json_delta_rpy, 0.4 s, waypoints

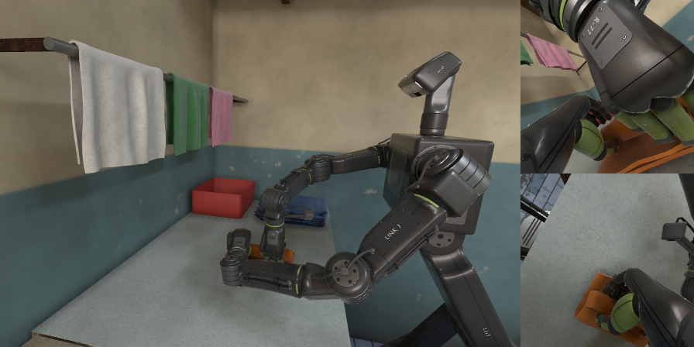R 429 63 48, -7 -75 -65, 6 65 -76, 38, tips 15 20 124, 21 73 125, 4 73 125, -12 74 121, -27 76 110. L 558 62 48, 16 -74 -65, -15 63 -76, 38, tips 15 -20 125, 21 -73 126, 4 -73 125, -13 -73 121, -28 -76 109. Base. Camera 325 858 487, 23 -95 -21, -97 -24 4

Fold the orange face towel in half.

{"right": {"position": {"x": 2.9, "y": -0.7, "z": 27.6}, "rotation": {"roll": 20.7, "pitch": -1.8, "yaw": 1.7}, "grip": 0.52, "thumb": {"thumb_x": 0.1, "thumb_y": -6.5, "thumb_z": 0.0}, "index": {"index_x": 0.0, "index_y": 6.2, "index_z": -0.1}, "middle": {"middle_x": 0.0, "middle_y": 5.4, "middle_z": -0.1}, "ring": {"ring_x": 0.0, "ring_y": 6.2, "ring_z": 0.0}, "little": {"little_x": 0.1, "little_y": 5.9, "little_z": -0.2}}, "left": {"position": {"x": -6.2, "y": 1.6, "z": 29.8}, "rotation": {"roll": 20.1, "pitch": 3.9, "yaw": -3.5}, "grip": 0.51, "thumb": {"thumb_x": -0.8, "thumb_y": 5.7, "thumb_z": 0.0}, "index": {"index_x": 0.0, "index_y": -6.3, "index_z": -0.1}, "middle": {"middle_x": 0.0, "middle_y": -6.2, "middle_z": -0.1}, "ring": {"ring_x": 0.0, "ring_y": -6.9, "ring_z": -0.1}, "little": {"little_x": 0.1, "little_y": -5.3, "little_z": -0.1}}, "base": {"forward": 0.1, "left": 0.0, "turn_left": 0.0}}
